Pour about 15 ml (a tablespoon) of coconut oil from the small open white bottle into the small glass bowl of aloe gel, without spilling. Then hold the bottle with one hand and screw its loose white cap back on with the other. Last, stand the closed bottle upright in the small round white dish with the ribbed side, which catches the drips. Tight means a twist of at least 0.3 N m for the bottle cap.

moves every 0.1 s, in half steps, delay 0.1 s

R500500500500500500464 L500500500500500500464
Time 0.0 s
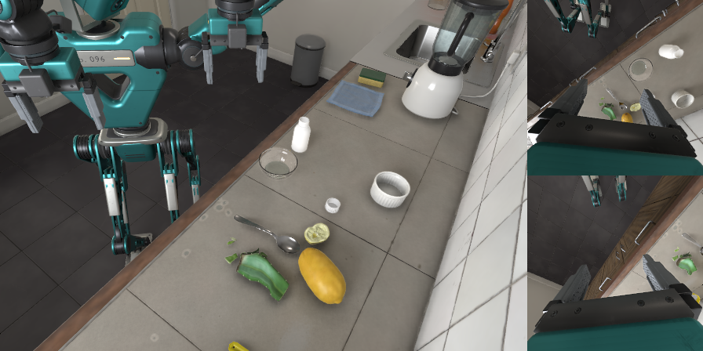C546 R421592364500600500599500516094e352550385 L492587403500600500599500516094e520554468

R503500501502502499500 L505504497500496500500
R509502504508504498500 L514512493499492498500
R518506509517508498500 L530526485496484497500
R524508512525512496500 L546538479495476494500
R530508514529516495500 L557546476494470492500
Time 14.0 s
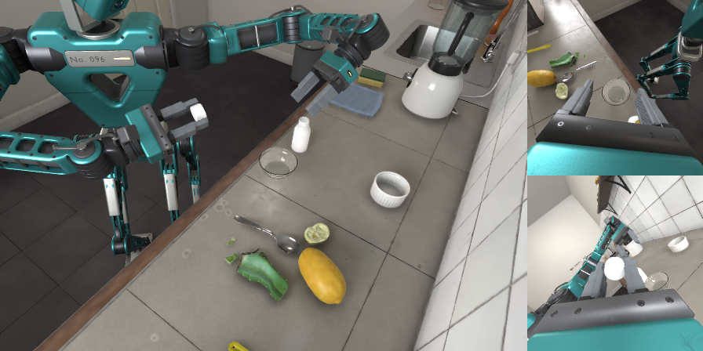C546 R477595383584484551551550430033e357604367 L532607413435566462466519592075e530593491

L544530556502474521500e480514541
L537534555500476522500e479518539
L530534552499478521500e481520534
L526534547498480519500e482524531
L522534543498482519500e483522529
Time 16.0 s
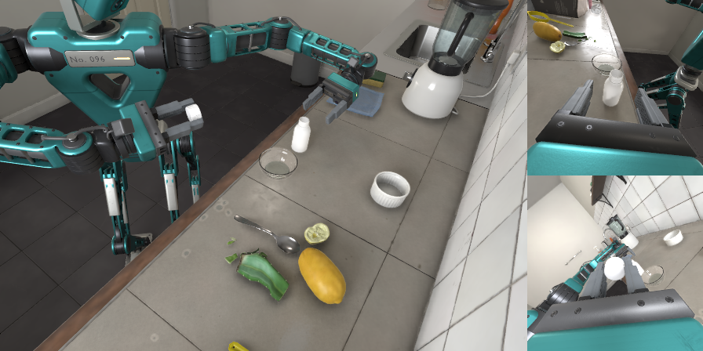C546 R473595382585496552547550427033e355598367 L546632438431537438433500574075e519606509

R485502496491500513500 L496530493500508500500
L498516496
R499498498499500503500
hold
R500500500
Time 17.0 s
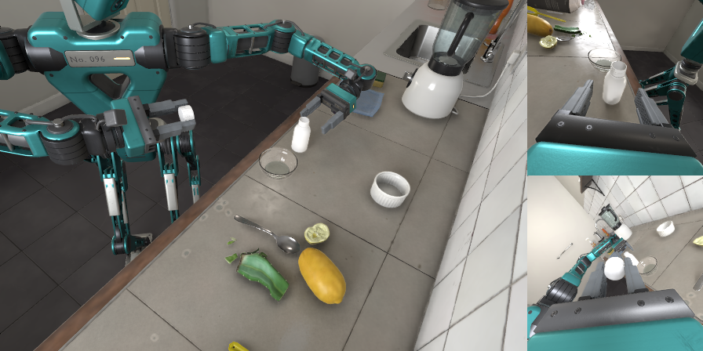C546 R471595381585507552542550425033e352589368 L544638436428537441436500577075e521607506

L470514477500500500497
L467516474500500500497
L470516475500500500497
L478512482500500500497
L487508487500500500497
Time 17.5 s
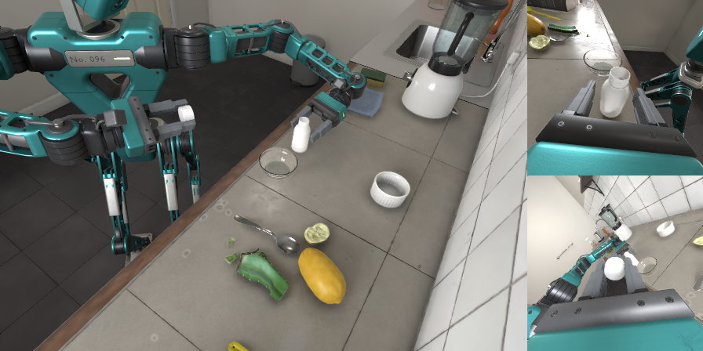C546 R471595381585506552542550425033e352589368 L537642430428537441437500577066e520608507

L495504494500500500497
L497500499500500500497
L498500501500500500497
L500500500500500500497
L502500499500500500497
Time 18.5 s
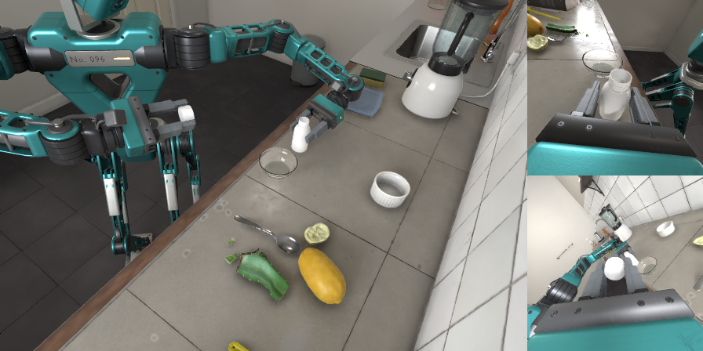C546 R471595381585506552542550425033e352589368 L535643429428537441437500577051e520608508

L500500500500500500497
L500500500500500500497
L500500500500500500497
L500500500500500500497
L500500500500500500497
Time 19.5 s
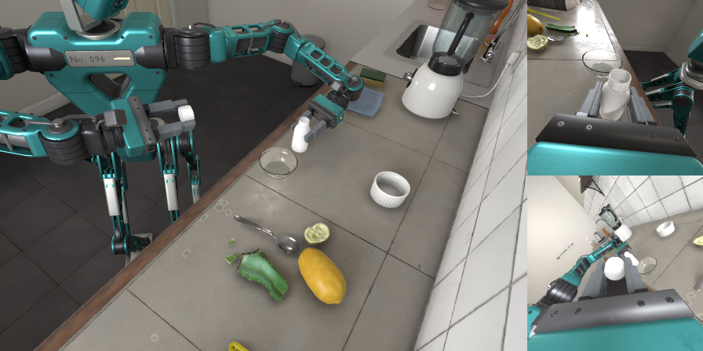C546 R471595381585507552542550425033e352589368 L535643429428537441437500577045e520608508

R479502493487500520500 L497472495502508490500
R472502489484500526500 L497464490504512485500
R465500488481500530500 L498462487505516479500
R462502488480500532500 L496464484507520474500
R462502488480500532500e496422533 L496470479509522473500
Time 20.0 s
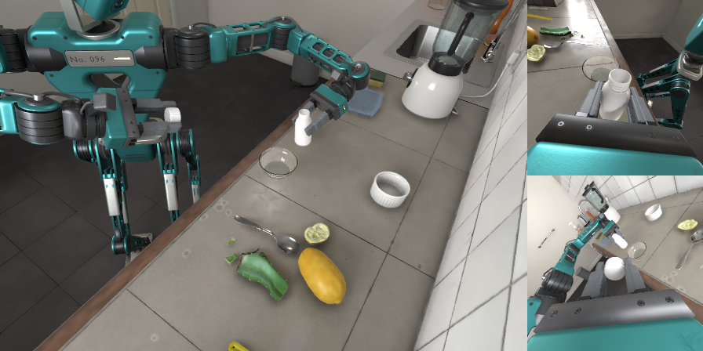C546 R463595379581532549531548418033e349574371 L535634426429549450446505584045e521605506

R462502486480500532500 L496476475507522474500e521496467
R462502486480500532500 L495486469507522474500
R462500486480500532500 L495496464506522472500
R462500486480500532500 L495502460508522471500
R462500486480500532500 L495504460508520471500
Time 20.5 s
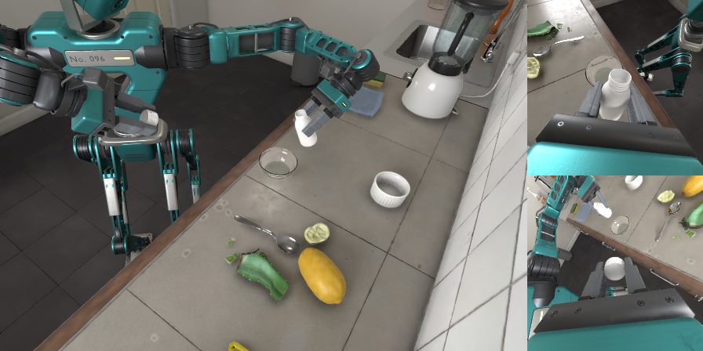C546 R452596375566563540517539410033e348556381 L534630418436570469467511594045e527602496

R461500484480500532500 L497508463507520474500
R459500485480498532500 L498510470505520475500
R459498485480498532500 L501512475506520477500
R459498485480500532500e521468537 L501514479506518477500
R459498485479500530500e522470538 L500516482506518477500
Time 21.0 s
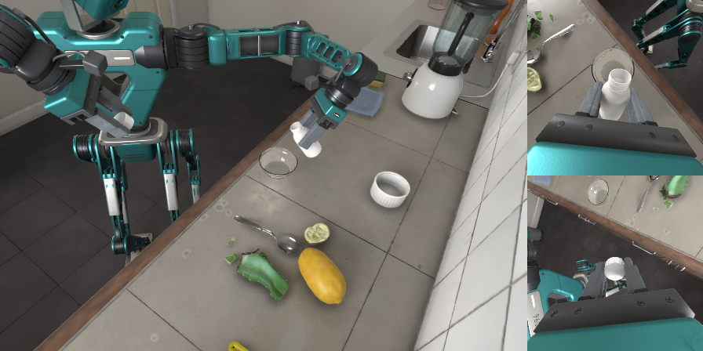C546 R441596371543587526508525404033e352545390 L533633409451586486488509599045e532600484

R459496485480500532500e522474534 L501518484506518477500
R458496483480500532500e522478531 L501516484506518477500
R458496483482500531500e518486522 L502516486506518477500
R459496485482500531500e513492513 L502516486505516479500
R463494485483500529500e513492513 L502514486504514482500
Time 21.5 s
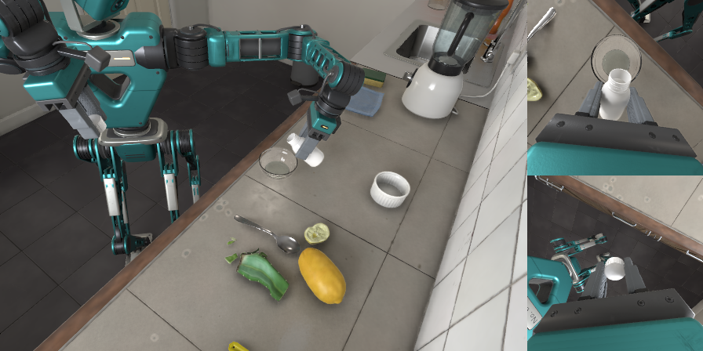C546 R429595366514599509503509400033e358539398 L534637405470595499507504600045e534599477

R472496489486500521500e510494511 L502510490504512485500
R481498494491500513500e504498504 L501506493502508490500
hold
hold
L501500502502500499500
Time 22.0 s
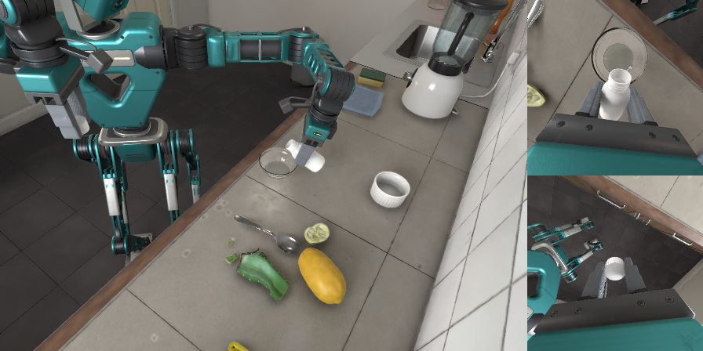C546 R424594364500600500502500400033e360538400 L534640402479598503515501599045e535599473

R500500500
L500500500500500500500
L500500500499500498500
L502500499497500486500
L502502499496500473500
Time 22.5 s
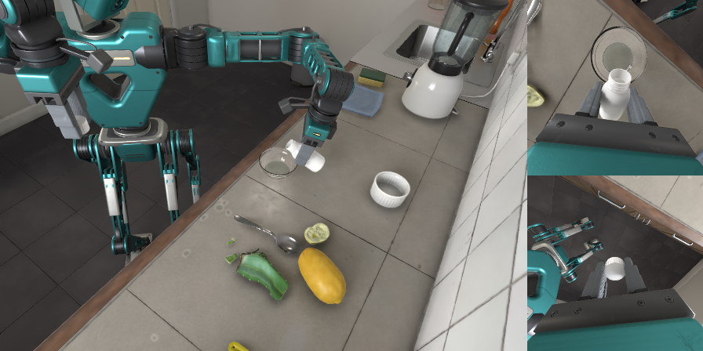C546 R424594364500600500502500400033e360538400 L534640403482598503515500599045e535599473

L500502500495500467500
L500502500495500467500
L502502499495500467500
L502502499495500467500
L500500500495500467500
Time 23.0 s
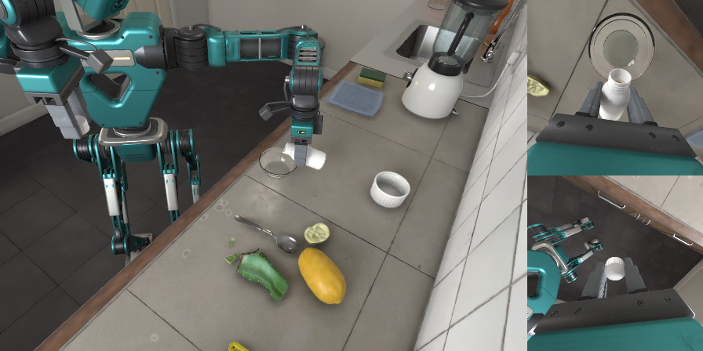C546 R424594364500600500502500400033e360538400 L534640402513599498515500599045e535599475

L500500500495500469500
L502500499497500477500
L500500500497500486500
L500500500498500492500
hold
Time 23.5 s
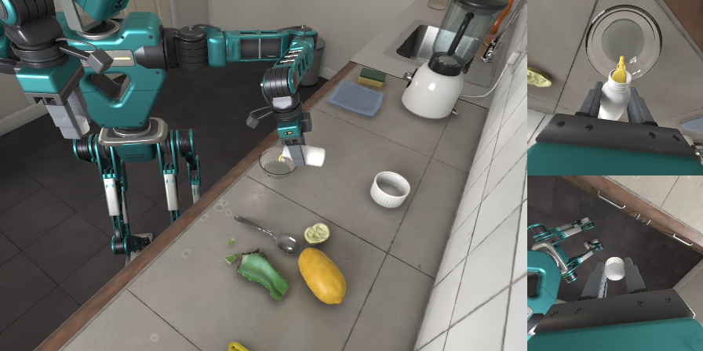C546 R424594364500600500502500400033e360538400 L535640402534594494515500599045e534599476

L500500500
hold
hold
hold
hold
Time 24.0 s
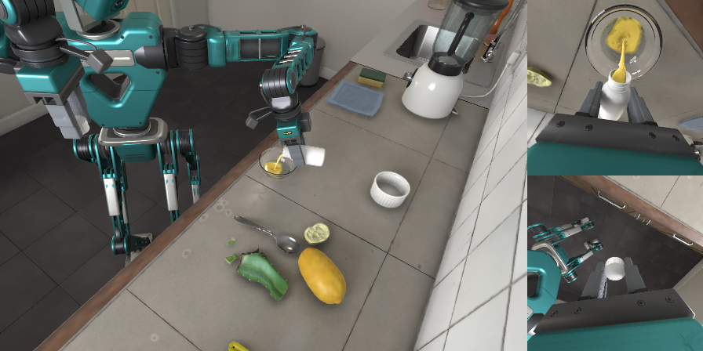C546 R424594364500600500502500400033e360538400 L535641402535594494515500599045e534599476

hold
hold
hold
hold
L500500500501500502500
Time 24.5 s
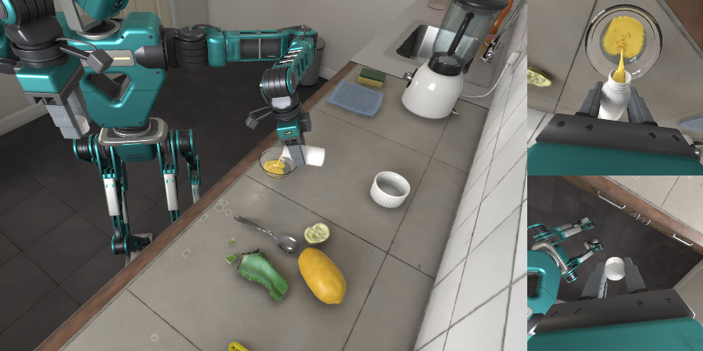C546 R424594364500600500502500400033e360538400 L535640402535594494515500599045e534599476

L500500500503500514500
L500500500504500527500
L500498500505500533500
L498496501504500534500
L498498501504500534500
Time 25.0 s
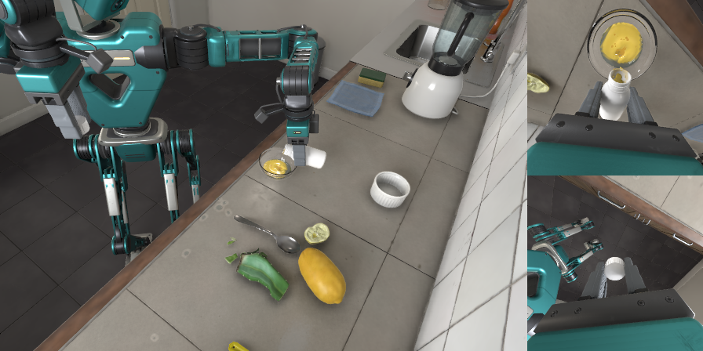C546 R424594364500600500502500400033e360538400 L535640402515599498515500599045e535599476

L500498500505500531500
L499498498503500519500
hold
hold
hold
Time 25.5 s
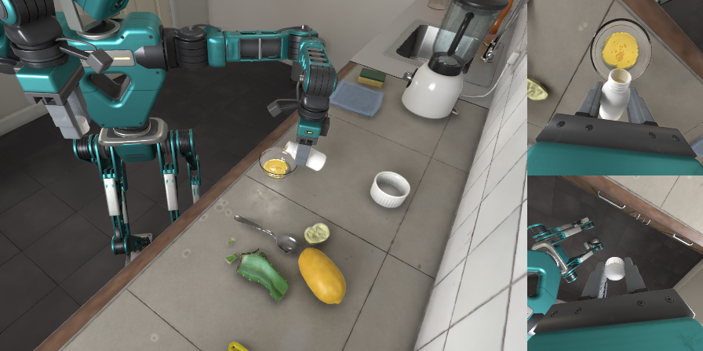C546 R424594364500600500502500400033e360538400 L534640402496600500515501599044e535599475

hold
hold
hold
hold
hold
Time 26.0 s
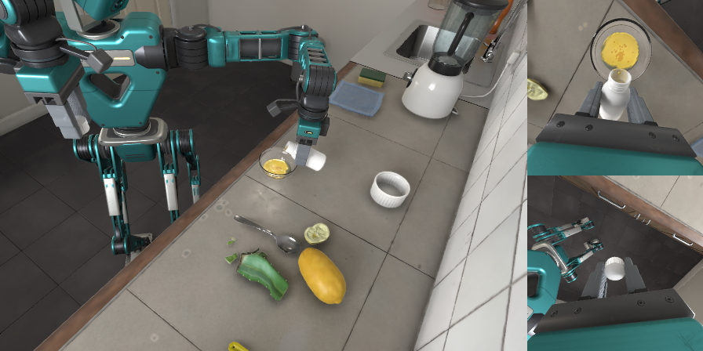C546 R424594364500600500502500400033e360538400 L534640402497600500515501599044e535599475

hold
R505504502500494500504 L490488498503502505494
R515512504500488500500 L477474494505504511500
R527522504500478500500 L459462485508506516500
R537530506500470500500 L440458479509508522500
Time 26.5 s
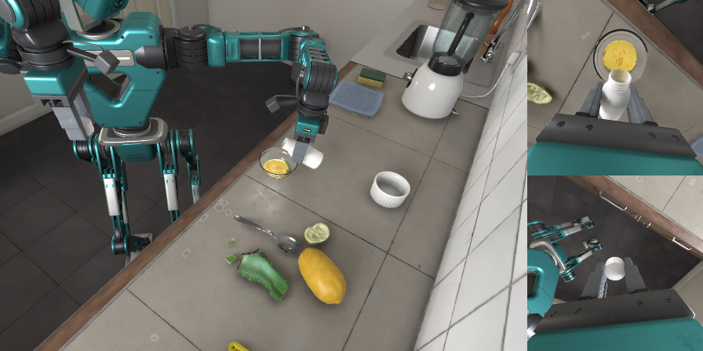C546 R426596365500600500509500400033e361539400 L531636401491600503517499599044e535599472

R541534506500466500500 L420468471510508529500
R544534507500464500500 L407482466511510530500
R541534506500464500500 L401494463511510530500e497496436
R539532507500468500500 L400498461511510530500e494496434
R530522505499476498500 L398500462511510530500e492498435
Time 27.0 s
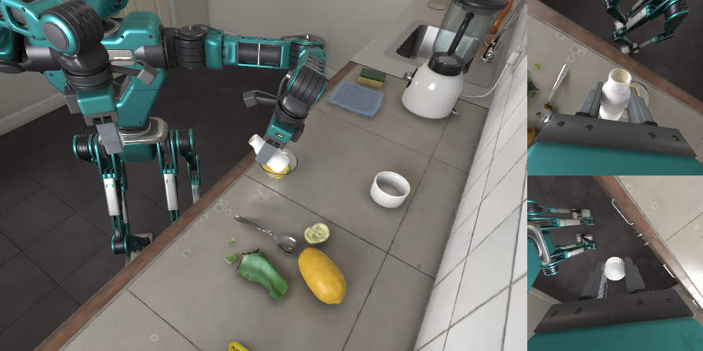C546 R437605367499600500541500409033e369544395 L507630392466593515527495596044e536598457

R519514502499480498500 L400500461511510530500
R509506500500466500500 L400498461511510530500
R503502501500448500500 L400498461510510529500
R500500500500426500500e493510486 L400498461510510529500
R498500501500406500500 L400498461511510530500
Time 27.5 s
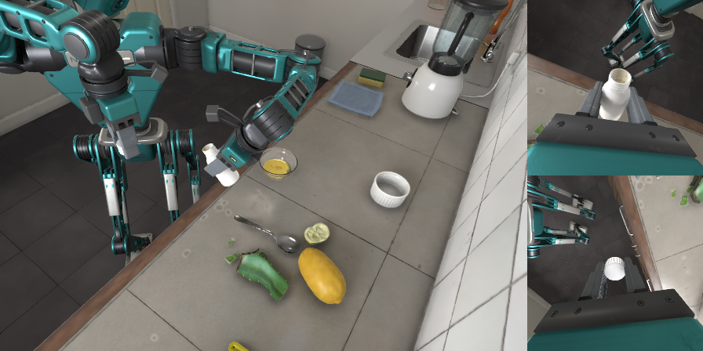C546 R441607367500600500571500430033e372548392 L479630382444578529538494592044e532599437

R500500500502400499500 L402500460511508530500
R500500500502398499500e495520480 L402498462511508530500e461518430
R499500498500398500500 L407494466511510530500e458514434
R498500501498398501500 L411490471510510529500e454524440
R500500500500398500500 L422486479510508529500e461524453
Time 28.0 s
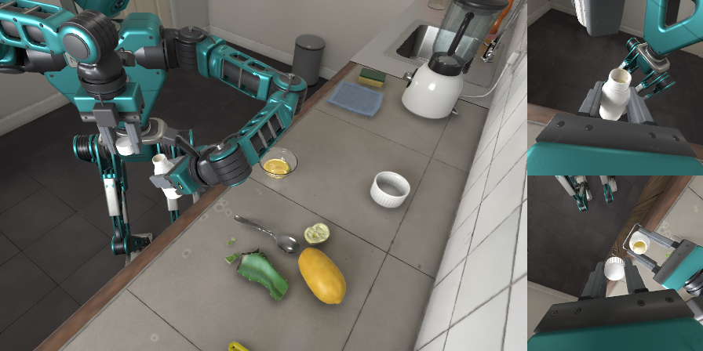C546 R441608367500600500598500518033e370553387 L452629371428555542548496587044e522604417

R500500500500400500500 L436482489509508527500e466520463
R500500500500416500500 L457484495507506519500
R500500500500436500500 L474488497504504512500
R500502500500464500500 L488494499
L497498499501500502500
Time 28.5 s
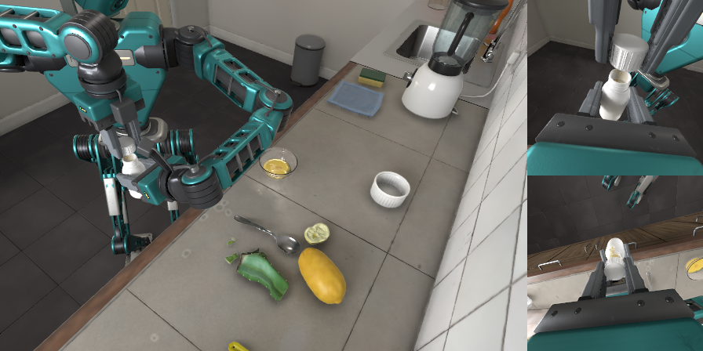C546 R441608367500600500558500582033e369558383 L438625369422538550554500584044e513609408

hold
hold
R498512501
R498526501
R498532501
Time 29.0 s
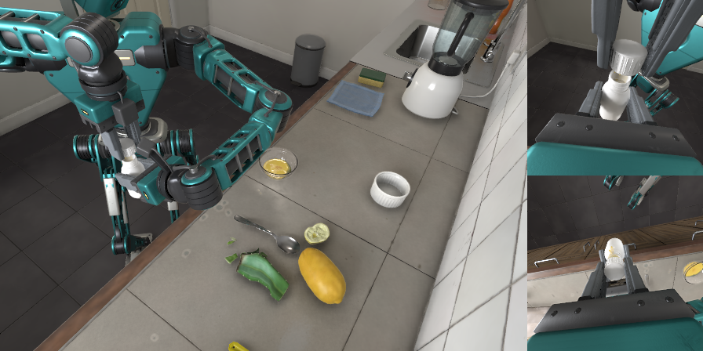C546 R441609367500600500556500583033e369559382 L438625369422538550554500584044e513609408

R500532500
R500526500
R500518500500504500500
R500510500500526500500
R499504503500554500500e504484512
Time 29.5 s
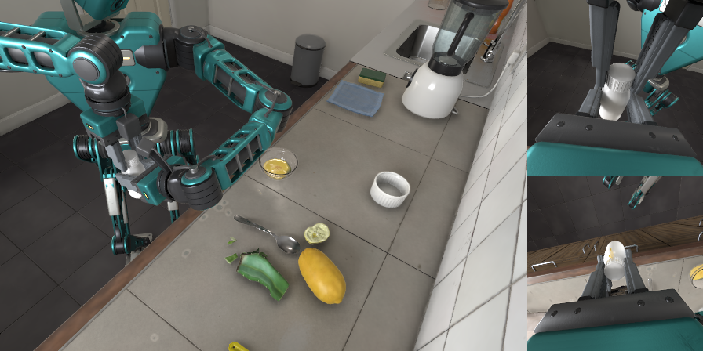C546 R441616367500600500560500580033e368561380 L438625369422538550554500584044e513609408

R499502503501580502500
R501500502501596502500
R501500502503604501500e507478519
R501502502502606499500
R499500503500606500500
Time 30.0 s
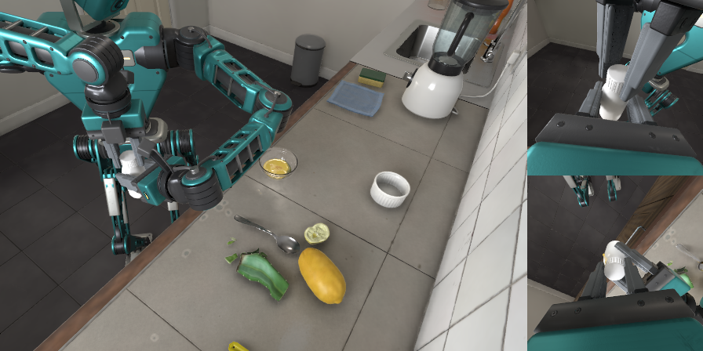C546 R441617367500600500600500509033e369556384 L438625369422537550554500584044e513610408

R501500502500606500500
R501502502500606500500e513476525
R501502502500606500500
R501500502500606500500
R501502502500606500500e516480528
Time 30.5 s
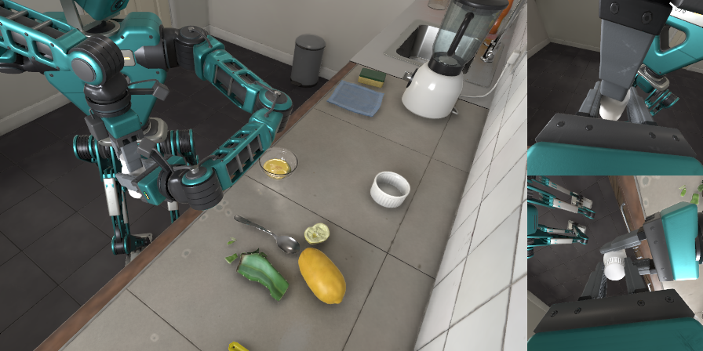C546 R441617367500600500560500420033e371550390 L438625369422537550554500584044e513610408

R503502501500606500500
R501500502500606500500e507494510
R501500502500606500500e502502499
R500502500500606500500e500502496
R503502501500606500500e501502497
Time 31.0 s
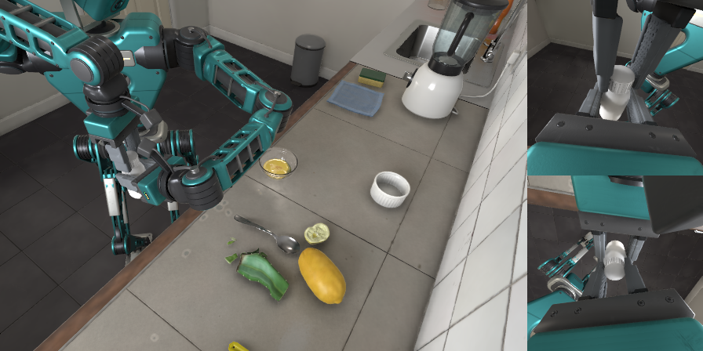C546 R441617367500600500464500407033e374547394 L438625369422537550554500584044e513610408

R500502500500606500500e504500500
R500502500501606502500e503502501
R500502500501606502500e503504496 L498500501499498498500
R500502500499606503500e501502497 L500500500499490498500
R500502500499606503500e503502501 L499500498499480498500
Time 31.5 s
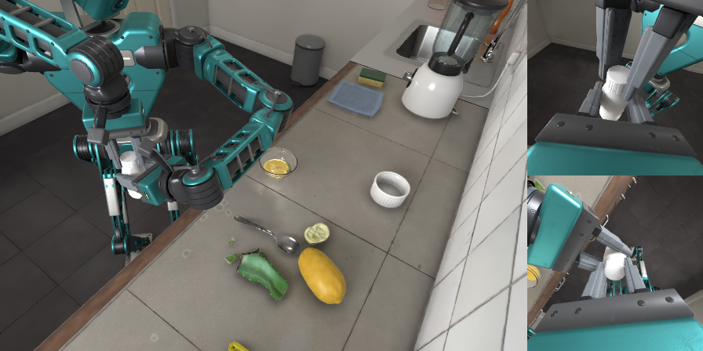C546 R441617367501600500402501482033e373547394 L438625369421537549552500585044e513610408

R500502500501606502500e503502501 L499500498499472498500
R500500500501606502500e504502498 L499500498500468500500
R500500500501606502500e504502498 L499498498500466500500
R500502500501606502500e503502501 L500500496499466498500
R499502498501606502500e504500503 L500500496499466498500
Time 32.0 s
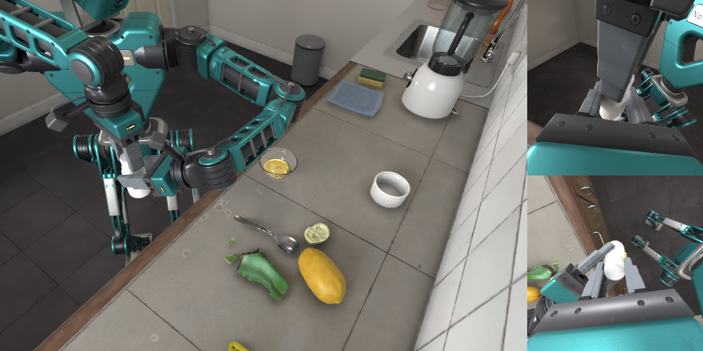C546 R441617367501600500432501574033e373547394 L438625368410537524526500597044e521610418

R498500501501604502500 L501500497499466498500
R498500501501588502500 L501498497500468500500
R500500500499566503500 L501498497498468501500
R500502500499538503500 L503500496497470499500
L501500497499476498500
